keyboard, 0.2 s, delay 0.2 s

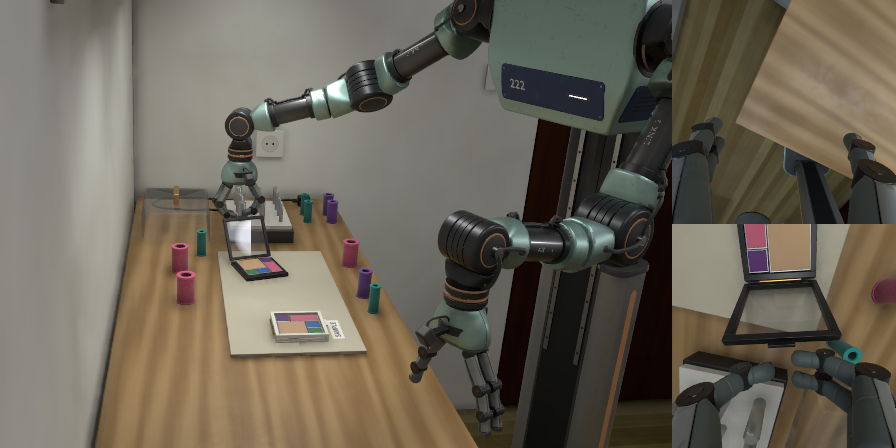R -196 624 1805, 1 100 -1, -89 0 -46, 15, tips 0 -18 129, 12 15 130, -12 15 130. L 206 573 948, 0 100 0, -60 0 80, 126, tips 0 75 145, 12 -74 147, -12 -74 147. Base. Camera 717, 2 33 95, 100 -7 0

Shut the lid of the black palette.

R> d13 r13 s23 x1
